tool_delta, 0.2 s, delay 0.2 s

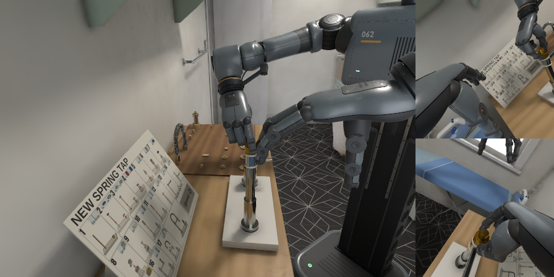R 85 280 545, 23 97 -2, -16 1 -99, 12, tips 14 27 123, 25 66 125, 6 44 68, -13 40 59. L 128 183 298, -24 97 10, 89 26 -38, 96, tips 17 13 122, 29 -106 123, 6 -107 125, -18 -107 121. Base. Camera 570, -3 42 91, 100 6 0

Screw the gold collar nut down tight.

R501497500479501584488t507525492i498475490m500500497r500501498 L500500500500500500500 B500500500
